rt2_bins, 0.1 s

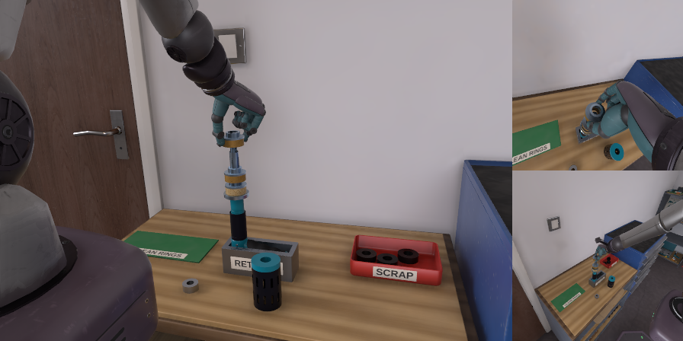R 598 8 296, 24 29 -93, 76 -64 0, 22, tips 15 21 125, 15 72 125, 6 45 63, -10 43 55, -22 42 51. Base. Camera -117 -279 466, 90 31 -30, 31 -95 -5

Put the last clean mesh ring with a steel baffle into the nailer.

0 128 128 122 128 129 128 235 128 128 128 128 128 128 128 128 128 128 128 128 128 128 128 128 128 128
